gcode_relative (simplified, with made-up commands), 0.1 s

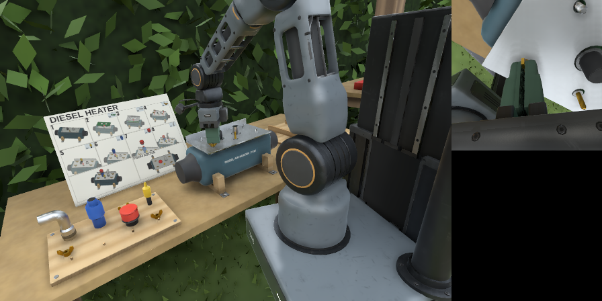R 208 -324 158, 0 0 -100, -34 -94 0, 2. Base. Camera 308 394 429, -17 -90 -40, -97 22 -8

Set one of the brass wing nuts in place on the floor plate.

G91 G1 X0.5 Y0.2 Z0.0 A0.2 B-0.1 C-11.8 S17.2
